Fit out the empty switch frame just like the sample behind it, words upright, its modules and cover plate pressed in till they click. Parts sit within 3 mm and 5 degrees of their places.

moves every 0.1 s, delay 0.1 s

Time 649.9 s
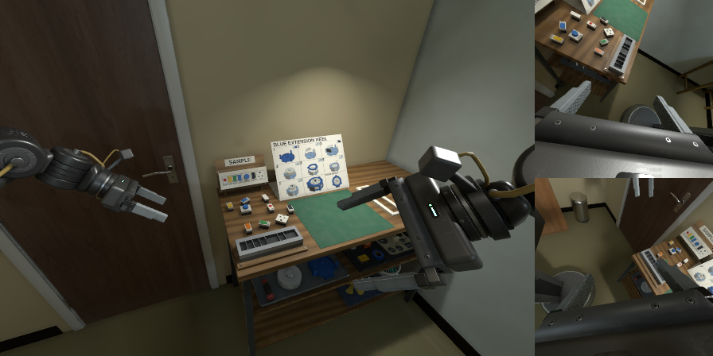C530 R528563307431565531503460592110e633541284 L429589360571567522545480413110e353558291

hold
B500500497
B500500491
B500500481
B500500471
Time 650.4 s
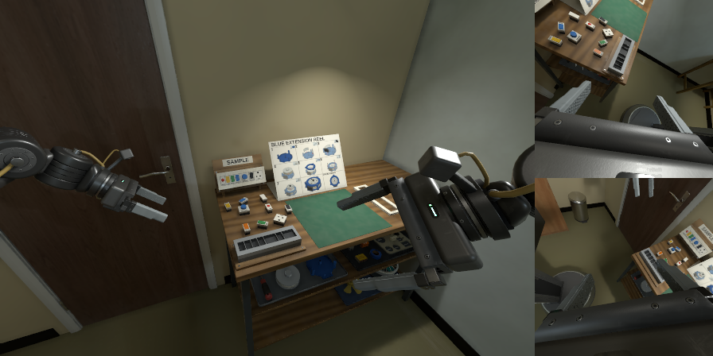C530 R528563307431566531503460592110e633541284 L429589360571567522545480413110e353558291

R502500500 L502500500 B500500462
B500500454
L502499500 B500500446
R501500499 B500500439
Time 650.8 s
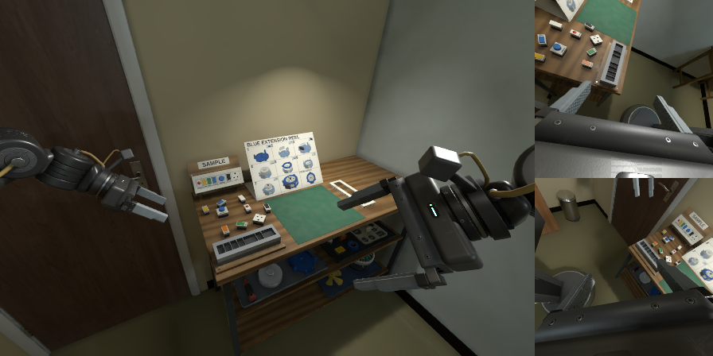C530 R528563307431566531503460592110e633541284 L429589360571567521545480413110e353558291

B500500434
L501500500 B500500429
B500500425
L501500500 B500500422
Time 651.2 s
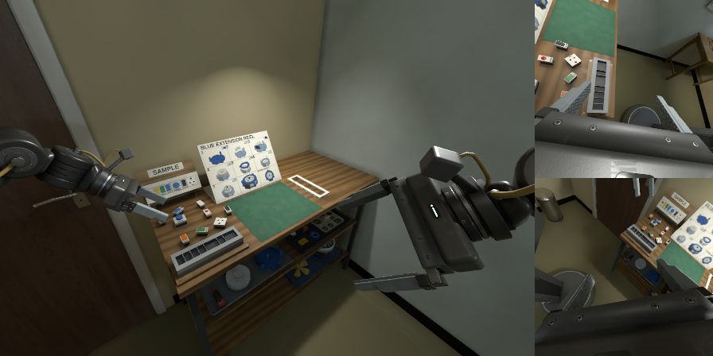C530 R528563307431566531503460592110e633541283 L429589361571567521545480413110e353558291

B500500420
B500500419
B500500419
B500500420
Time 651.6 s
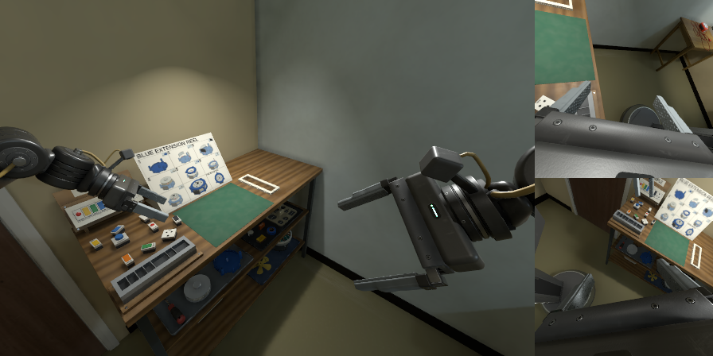C530 R528563307431566531503460592110e631541288 L429589361571567521545480413110e351558286

B500500423
B500500427
B500500432
B500500439
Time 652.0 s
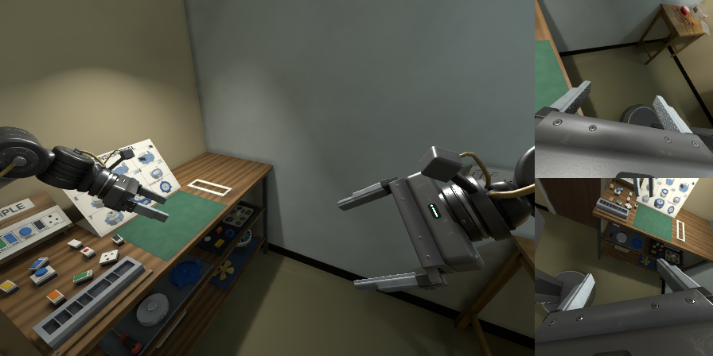C530 R528563307431565531503460592110e633541283 L429589361571567521545480413110e353558291

B500500445
B500500453
L499500499 B500500461
B500500469
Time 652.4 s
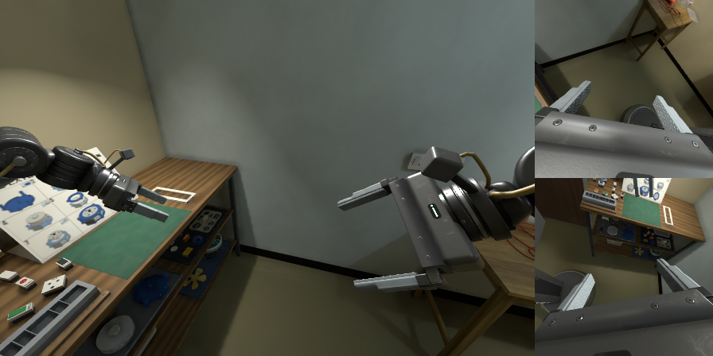C530 R528563307431565531503460592110e632541285 L429589361571567521545480413110e352558289

B500500477
R499500500 L498500500 B500500488
R498500500 L498500499 B501500497
B504500507
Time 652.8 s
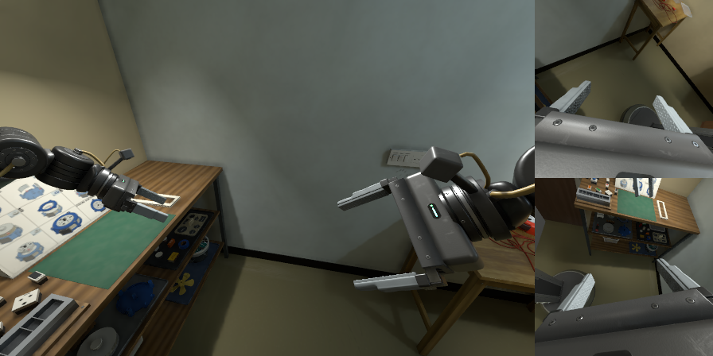C530 R528563307431565531503460592110e633541284 L429589360571567521545480413110e352558291

L499500500 B510500517
B517500528
L499501502 B523501536
B528501545
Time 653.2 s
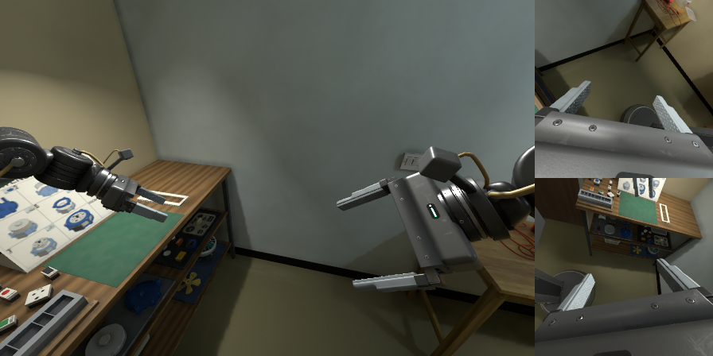C530 R528563307431565531503460591110e632541284 L429589360571567522545480413110e352558291

R498500502 L498501501 B533501551
B538502559
B542502566
B545503570
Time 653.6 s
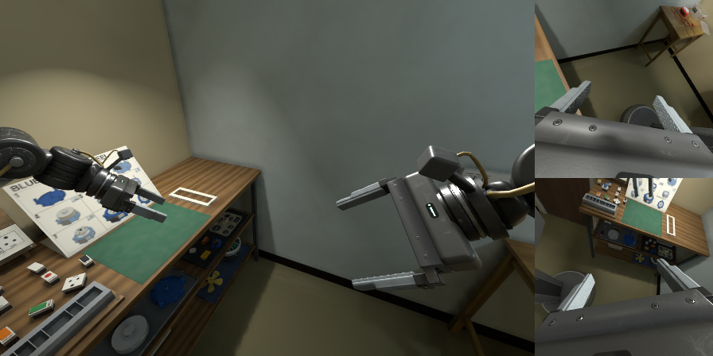C530 R528562307431565531503460592110e634541279 L428589360571567522545480413110e354558292

L499501501 B548503574
B549504577
B551504579
B551504579
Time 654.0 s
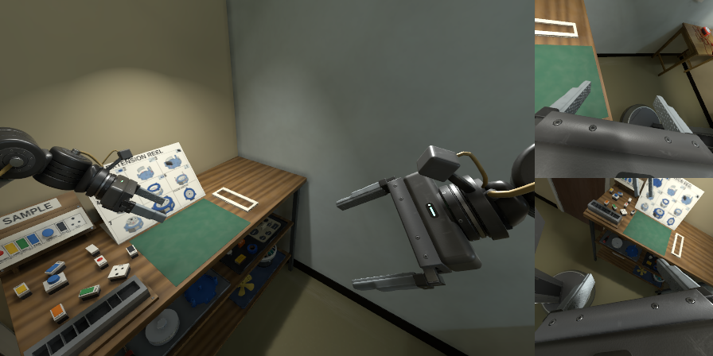C530 R528563307431565531503460592110e634541277 L428589360571567521545480413110e354558292

B551504577
B549504576
L499499499 B548504574
B545503570
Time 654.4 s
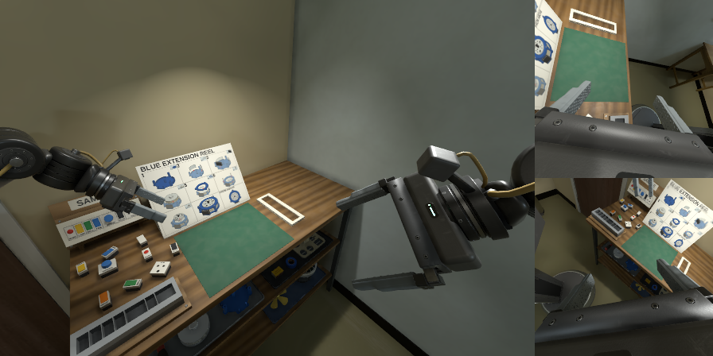C530 R528563307431565531503460592110e634541277 L428589360571567521545480413110e354558291

B543503565
L500500499 B538503559
B534502552
L501499498 B529502543
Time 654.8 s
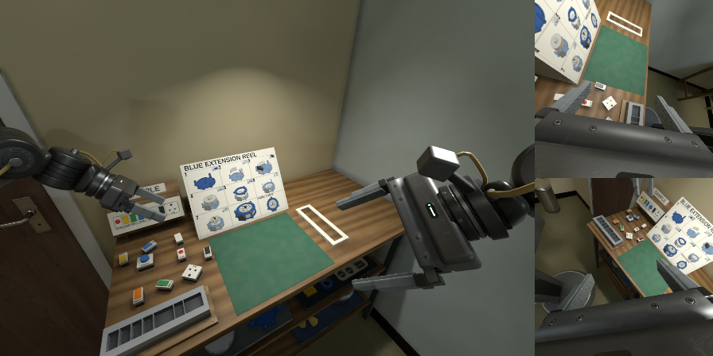C530 R528563307431566531503460592110e633541284 L428589360571567521545480413110e352558289

B524502536
L501499499 B518501527
R501499498 B512501517
R502499498 L502499499 B505501509
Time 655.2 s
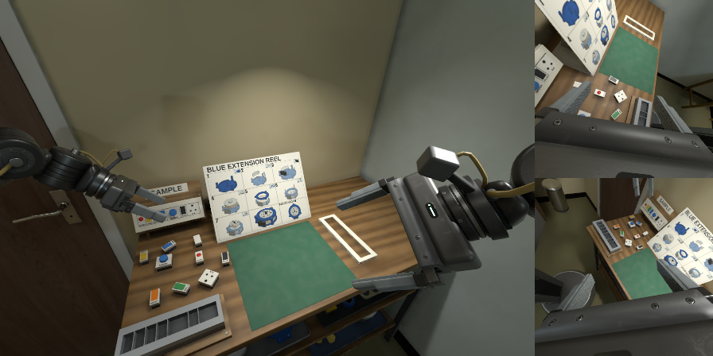C530 R528563307431566531503460592110e633540283 L429589360571567521545480413110e353558290

hold
hold
hold
hold
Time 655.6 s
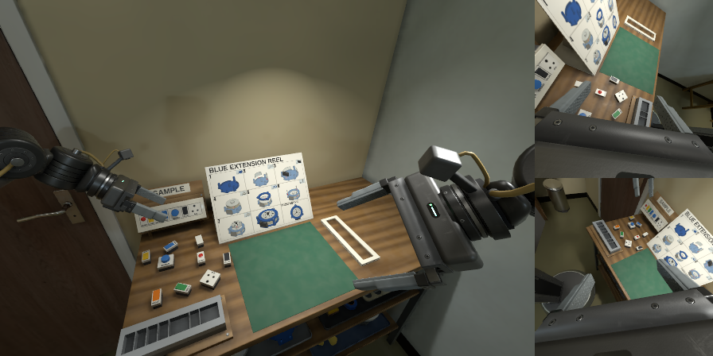C530 R528562307431565531503460592110e633541284 L429589361571567522545480413110e353558291

hold
hold
hold
L492503502501500501460 B500500500
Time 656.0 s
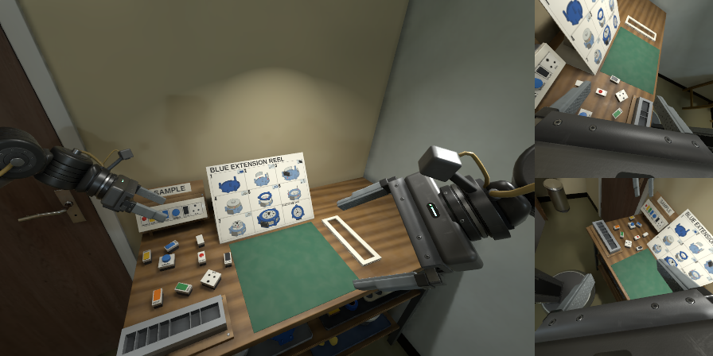C530 R528562307431566531503460592110e633541284 L429589360571567521545480413110e353558290

L483508507502500502460
L473515512504501503460
L466521515505501504500
L461528517505501504472
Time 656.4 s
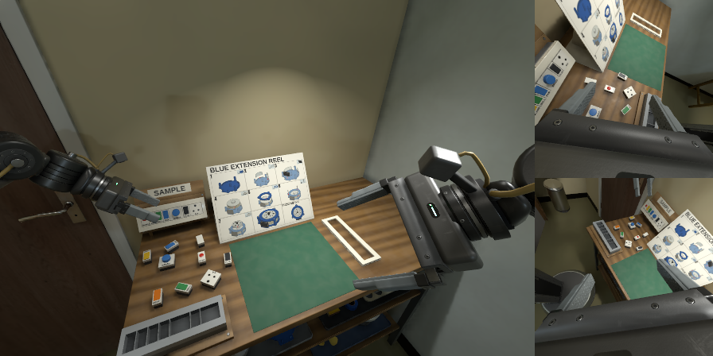C530 R528562307431565531503460592110e633541284 L420594364569568524545485412087e352558290

L460535517505501505500
L462542517505501505500
L466546515505500504500
L472550513504500503500
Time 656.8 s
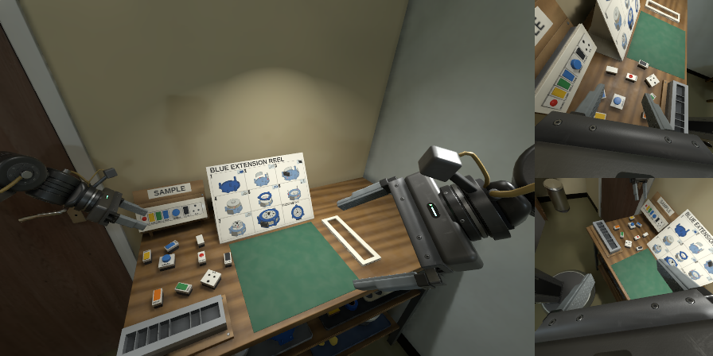C530 R528562307431565531503460592110e633541284 L402612372565571528544495410067e352563289

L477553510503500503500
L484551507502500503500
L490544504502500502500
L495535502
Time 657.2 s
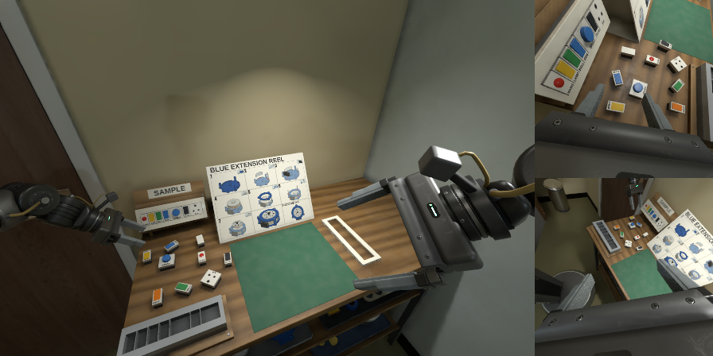C530 R528562307431566531503460592110e633541284 L395631375563572530544499410067e353568291

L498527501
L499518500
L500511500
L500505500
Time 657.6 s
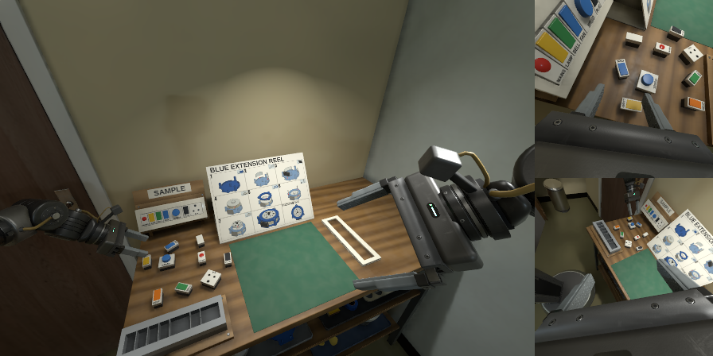C530 R528562307431566531503460592110e633541284 L394642375563572530544500410067e354573292

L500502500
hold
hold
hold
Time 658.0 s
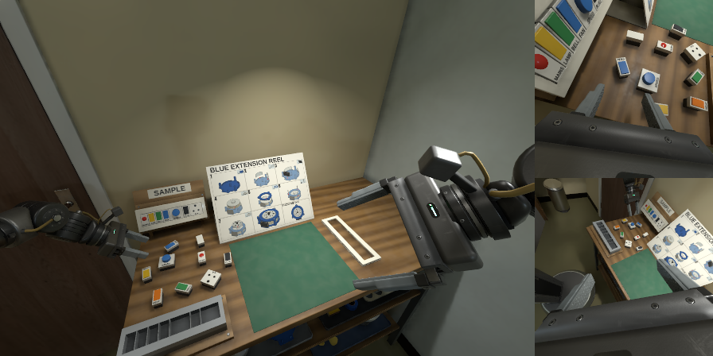C530 R528562307431566531503460592110e633541284 L394643376562572530544500410067e355574293

hold
hold
L502493496
L505487491500499500500
L509486481500498500500
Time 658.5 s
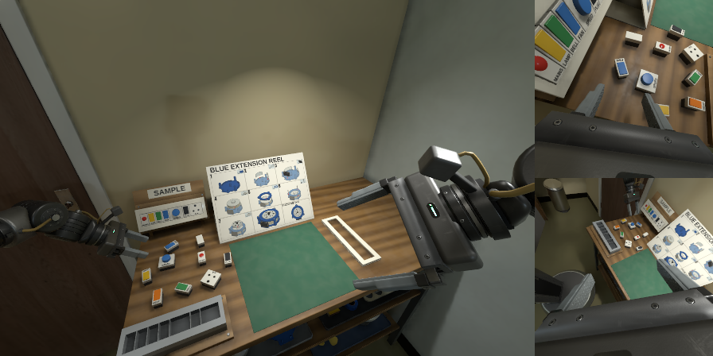C530 R528562307431566531503460592110e633541284 L395641374562572531544500410067e354573292

L514489472500497500500
L516496467500496500500
L516502467500496500500
L513508473500497499500
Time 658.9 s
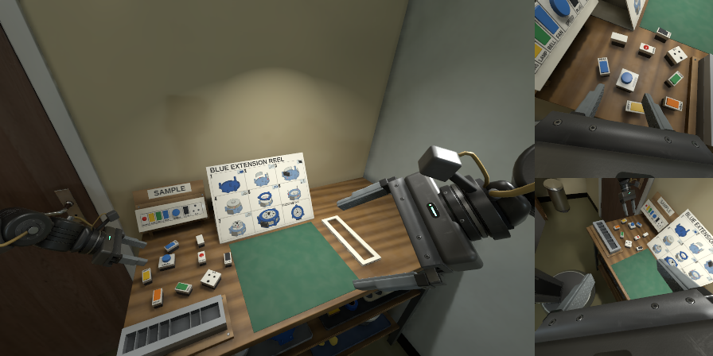C530 R528562307431565531503460592110e633541284 L401638361560572534549500413067e346570278

L509510481500498499500
L505510490
L502508496
L501506499500500500500
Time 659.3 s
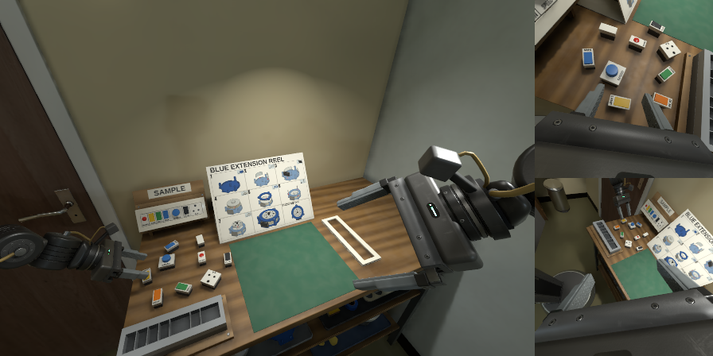C530 R528562307431566531503460592110e633541284 L404642356560572535551500414067e345570274

hold
hold
hold
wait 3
L498505500500501500500
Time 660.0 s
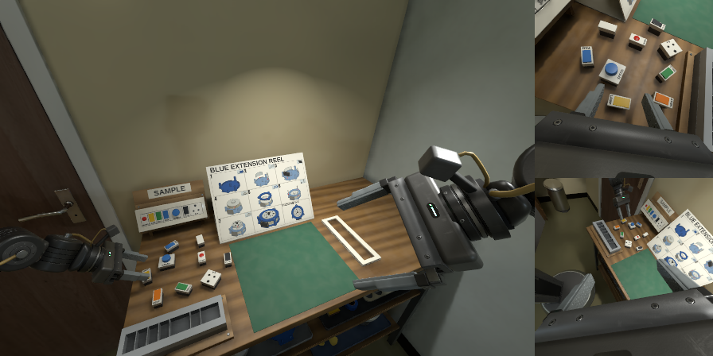C530 R528562307431566531503460592110e633541284 L404643356560572535551500414067e345571274

L497511500500502500500
L498515500500502500500
L499515500500502500490
L499512500
